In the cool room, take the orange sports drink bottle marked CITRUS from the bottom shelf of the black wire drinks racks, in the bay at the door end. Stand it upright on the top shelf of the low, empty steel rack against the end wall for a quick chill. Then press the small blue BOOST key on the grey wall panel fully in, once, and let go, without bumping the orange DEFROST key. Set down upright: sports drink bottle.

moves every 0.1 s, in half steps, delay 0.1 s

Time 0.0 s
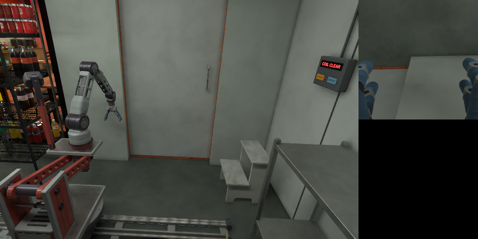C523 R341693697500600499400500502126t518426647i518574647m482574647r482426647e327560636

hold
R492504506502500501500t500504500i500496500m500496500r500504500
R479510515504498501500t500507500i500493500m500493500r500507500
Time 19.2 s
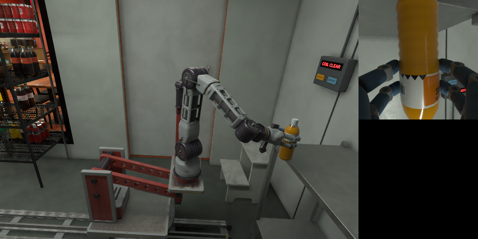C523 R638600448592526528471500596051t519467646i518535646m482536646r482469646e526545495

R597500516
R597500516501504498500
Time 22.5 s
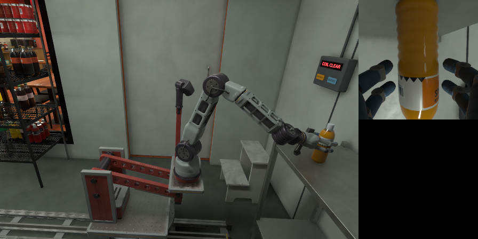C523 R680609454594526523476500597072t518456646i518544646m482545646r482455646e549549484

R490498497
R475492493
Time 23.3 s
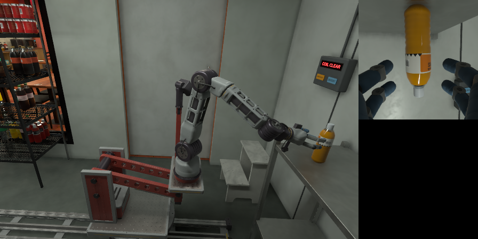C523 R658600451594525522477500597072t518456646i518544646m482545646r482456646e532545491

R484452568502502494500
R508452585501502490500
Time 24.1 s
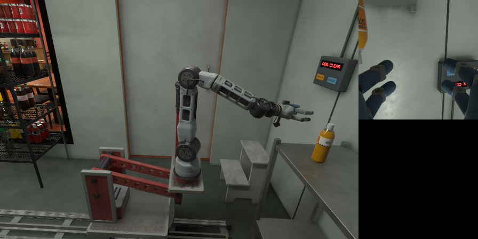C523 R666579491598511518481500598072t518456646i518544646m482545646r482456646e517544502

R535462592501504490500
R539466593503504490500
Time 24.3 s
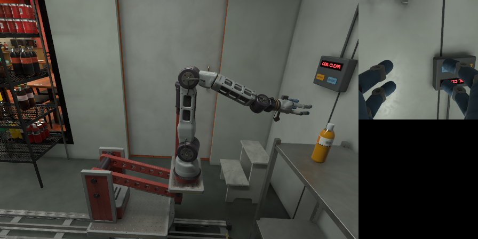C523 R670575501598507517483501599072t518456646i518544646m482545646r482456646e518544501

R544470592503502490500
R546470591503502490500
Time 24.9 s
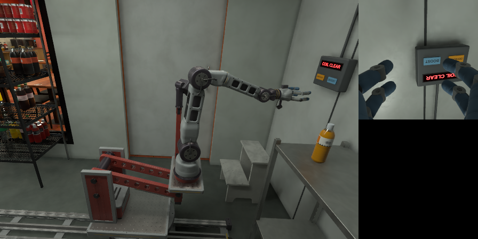C523 R685567529599498515485501599072t518456646i518544646m482545646r482456646e533545503

R555478587503504488500
R555480587503504490500
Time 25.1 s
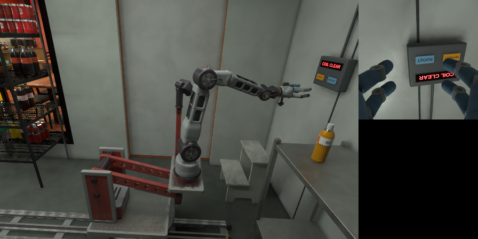C523 R693564541599493513487500599072t518456646i518544646m482545646r482456646e541546506

R555480587501502490500
R552480582501502490500
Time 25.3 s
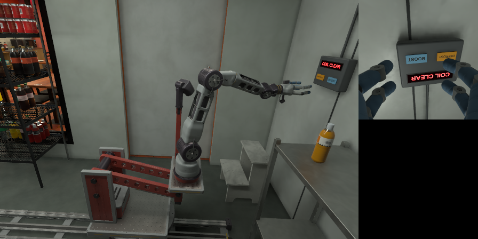C523 R698562548599491512488500599072t518456646i518544646m482545646r482456646e548548510

R543484570502502492500
R532488552502500494500
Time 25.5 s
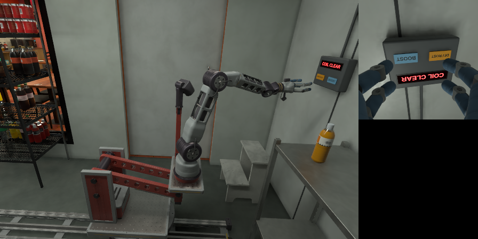C523 R704560558599487511489500599072t518456646i518544646m482545646r482456646e555551514

R519492530501500496500
R508498510
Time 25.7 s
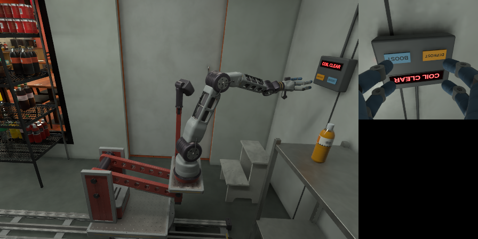C523 R705559560598486511489500599072t518456646i518544646m482545646r482456646e558552516

hold
hold
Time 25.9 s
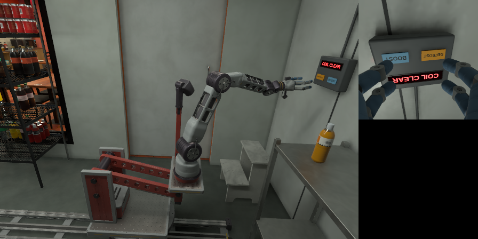C523 R705559560598486511489500599072t518456646i518544646m482545646r482456646e558552516

R500500500t500505502i500498501m500498501r500502501
Rt500524505i500494504m500489505r500510506
Rt500547503i500481508m500477509r500522509
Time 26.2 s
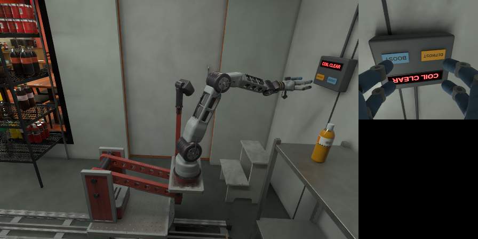C523 R705559560598486511489500599068t518459648i518543647m482544647r482457647e558552516

Rt500563492i500469508m500471508r500529508
Rt500562479i500473505m500473504r500528504
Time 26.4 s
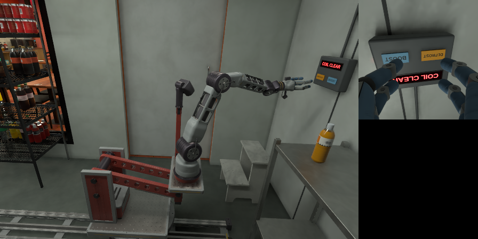C523 R705559560598486511489500599030t518489652i518535653m482533654r482467654e558552516

Rt500538482r500519500
Ri500488499
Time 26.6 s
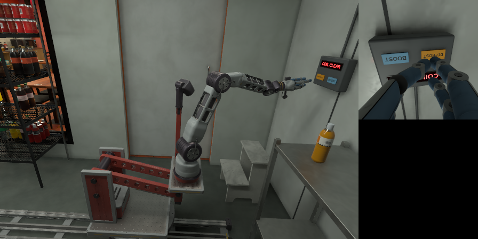C523 R705559560598486511489500599000t518520645i518528657m482516656r482483657e558552516

Rt499509493i500491499m500494499r500505498
Rt495505495i500478491m500491492r500506493
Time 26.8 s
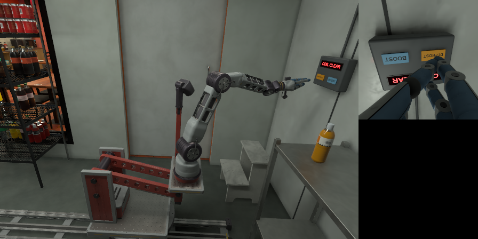C523 R705559560598486511489500599000t518522644i518531657m482511656r482493655e558552516

Rt488491500i500476475m500491476r500501477
Rt486483501i500482458m500498459r500497459
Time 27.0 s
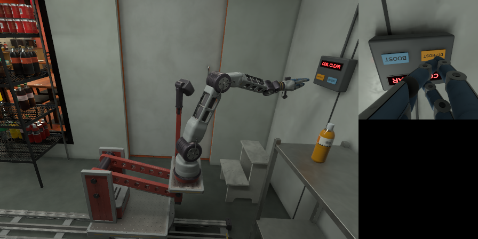C523 R705559560598486511489500599000t516520645i518527655m482507653r482495654e558552516

Rt487480502i500487457m500504459r500495461
Rt494486501i500496470m500505475r500496474
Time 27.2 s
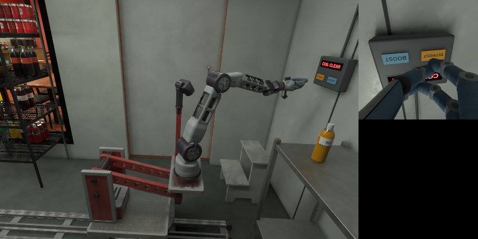C523 R705559560598486511489500599000t504506646i518510621m482506620r482492621e558552516

Rt496493500i500504492r500500487
Ri500502497m500503497r500497494
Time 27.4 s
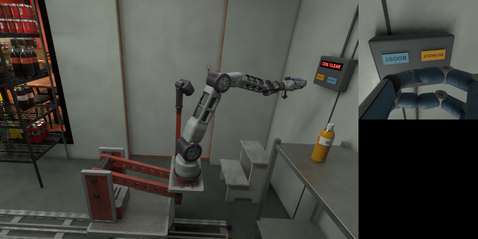C523 R705559560598486511489500599000t501500646i518511611m482509611r482491613e558552516

Ri500500498m500502497r500498497
R507496496t500498502
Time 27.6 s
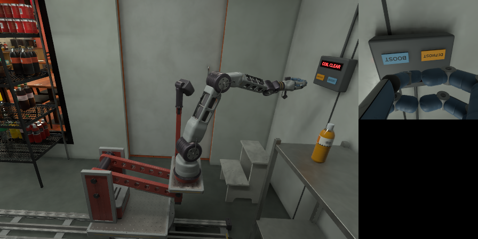C523 R705559560598486511489500599000t500498646i518512610m482511609r482490608e558552516

R518492486t500501501
R531488475
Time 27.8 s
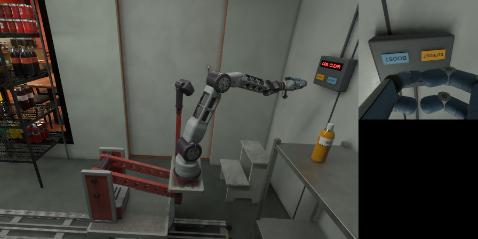C523 R706559560598486511489500599000t500498647i518512609m482511608r482489608e559553516

R545480462i500499499
R555476459t500501500
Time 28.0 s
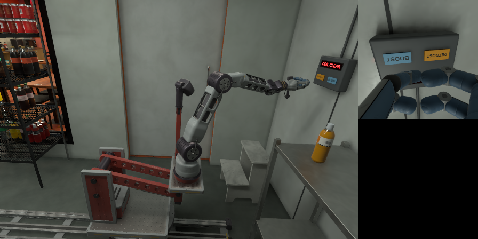C523 R712556555598486511489500599000t500499647i518512609m482511608r482489608e562554516

R557476457
R555482463
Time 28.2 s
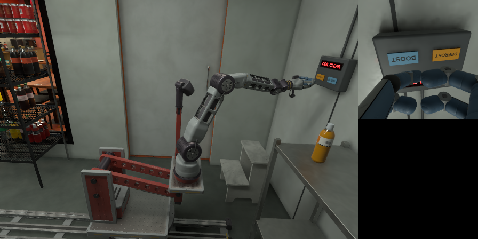C523 R717554552598486511489500599000t500500647i518511608m482511608r482489608e567556515

R554488475
R551492487
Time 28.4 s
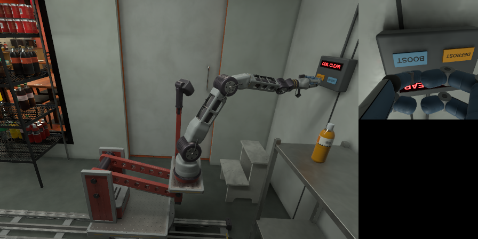C523 R723552548598486511489500599000t500500647i518511608m482511608r482489608e572558515

R545496493
R538498496
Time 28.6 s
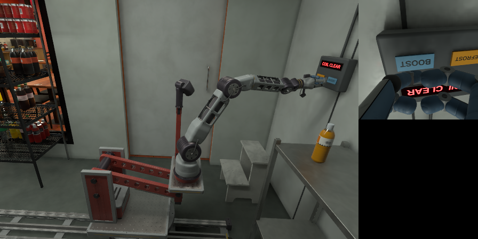C523 R728552547598486511489500599000t500500647i518511608m482511608r482489608e576561515

R529502500
R520500501
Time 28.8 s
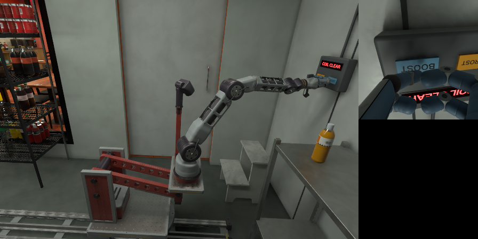C523 R733552547598486511489500599000t500500647i518511608m482511608r482489608e580563516

R518500501
R515500500
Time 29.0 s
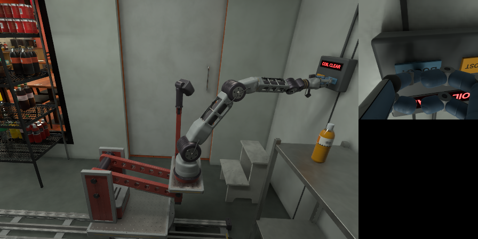C523 R735551546598486511489500599000t500502646i518511608m482511608r482489608e581564516

Rt501497501
hold
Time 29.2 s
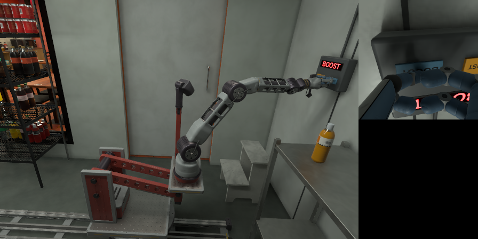C523 R735551546598486511489500599000t500503645i518511608m482511608r482489608e581564516

Rt501495502
hold
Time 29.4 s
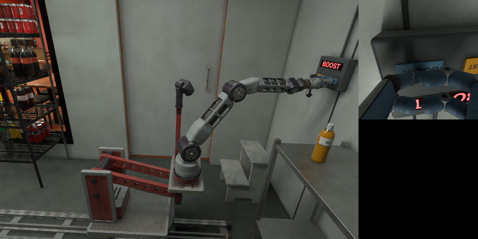C523 R735551546598486511489500599000t500503645i518511608m482511608r482489608e582565516

R503504503
R489504503t500496503
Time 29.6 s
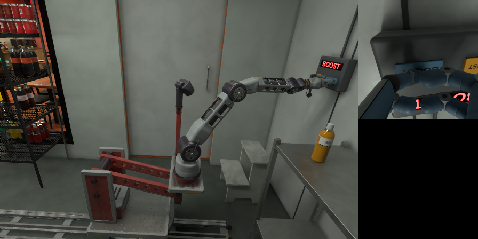C523 R735551546598486511489500599000t500502645i518511608m482511608r482489608e581564516

R468504504t500496503
R439500502t500496503
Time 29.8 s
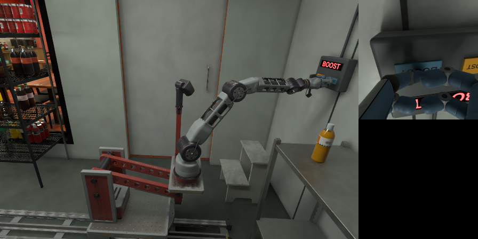C523 R733552547598486511489500599000t500499647i518511608m482511608r482489608e578562516

R419498501t500501500
R413498501t500502499
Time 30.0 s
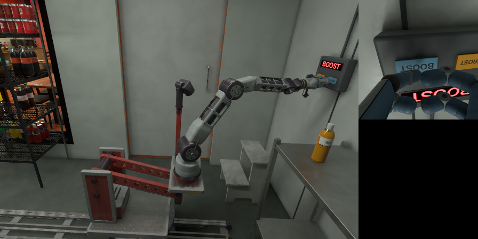C523 R725552547598486511489500599000t500497648i518511608m482511608r482489608e570557514

R418502503
R437502502
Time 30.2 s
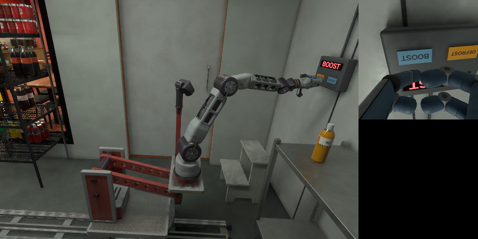C523 R716552547598486511489500599000t500499647i518511608m482511608r482489608e562553513

R461500500
R484500500
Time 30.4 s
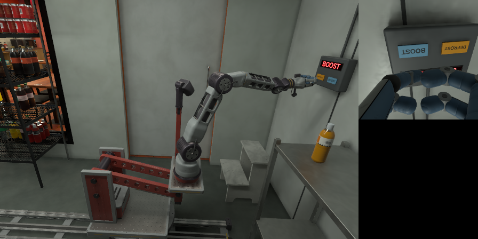C523 R710552547598486511489500599000t500500647i518511608m482511608r482489608e557551512

hold
hold
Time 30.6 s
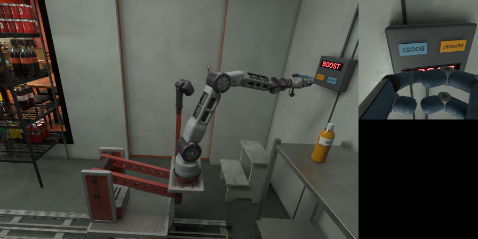C523 R708552547598486511489500599000t500500647i518511608m482511608r482489608e557551512

R500500500
Rt500499500i500500501m500500501r500500501
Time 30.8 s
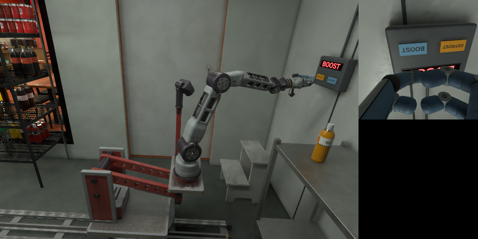C523 R708552547598486511489500599000t500500647i518511608m482511608r482489608e557551512

Rt503488504i500504513m500504513r500496513
Rt508465507i500522532m500522532r500477532
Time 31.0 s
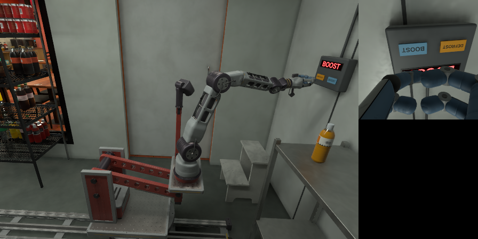C523 R708552547598486511489500599000t500499647i518511609m482511609r482489609e557551512

Rt513444504i500548537m500548537r500452537
Rt512445498i500557524m500557524r500443524
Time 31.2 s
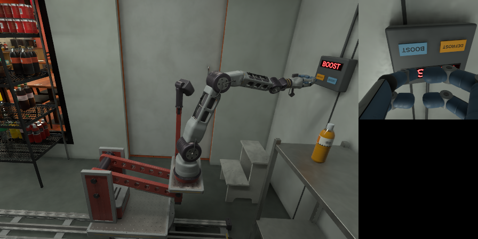C523 R708552547598486511489500599049t508467654i518532640m482532640r482468640e557551512

Rt510459492r500459507
Ri500520498m500520498r500480498
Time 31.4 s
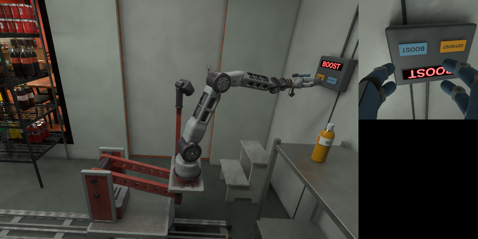C523 R708552547598486511489500599118t515434650i518568648m482568648r482432648e557551512

Rt503492496
hold
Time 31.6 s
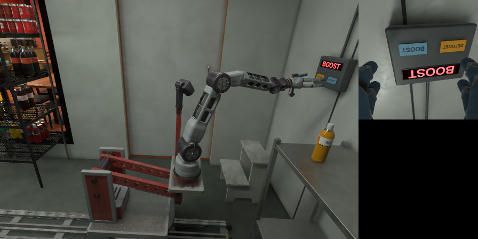C523 R708552547598486511489500599126t517427647i518573647m482573647r482427647e557551512

Rt501499500
hold
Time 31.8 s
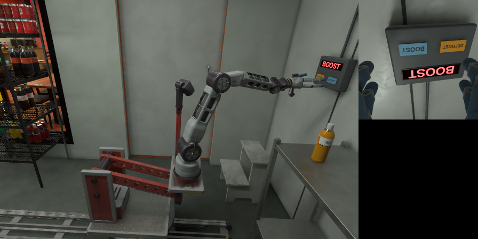C523 R708552547598486511489500599126t518427646i518574646m482574646r482426647e557551512

hold
hold
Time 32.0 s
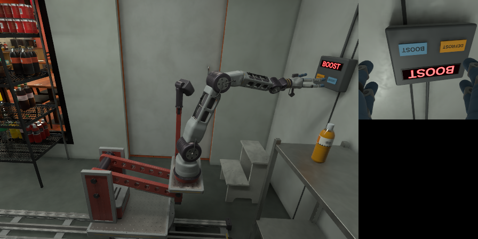C523 R708552547598486511489500599126t518426647i518574646m482574646r482426647e557551512

hold
hold
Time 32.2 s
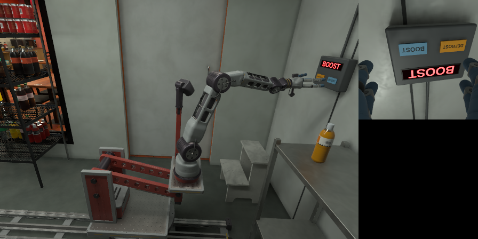C523 R708552547598486511489500599126t518426647i518574646m482574646r482426647e557551512

hold
hold
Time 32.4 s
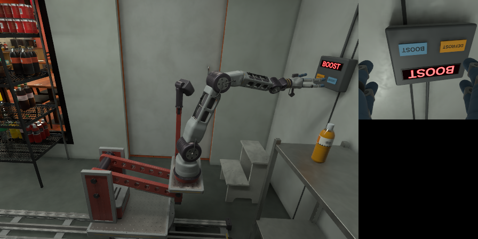C523 R708552547598486511489500599126t518426647i518574646m482574646r482426647e557551512

hold
hold
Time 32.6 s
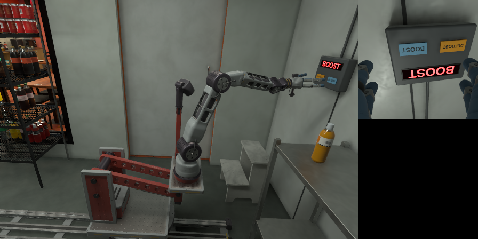C523 R708552547598486511489500599126t518426647i518574646m482574646r482426647e557551512

hold
hold
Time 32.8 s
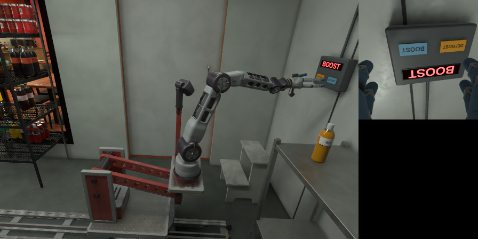C523 R708552547598486511489500599126t518426647i518574646m482574646r482426647e557551512

hold
hold
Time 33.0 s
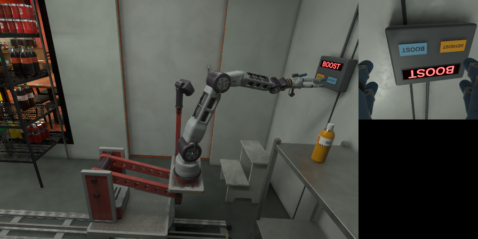C523 R708552547598486511489500599126t518426647i518574646m482574646r482426647e557551512

hold
hold
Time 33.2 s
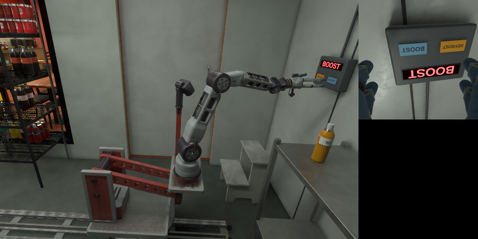C523 R708552547598486511489500599126t518426647i518574646m482574646r482426647e557551512

hold
hold
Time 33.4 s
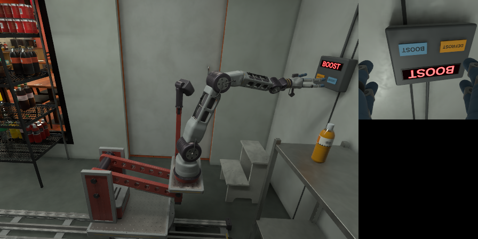C523 R708552547598486511489500599126t518426647i518574646m482574646r482426647e557551512

done
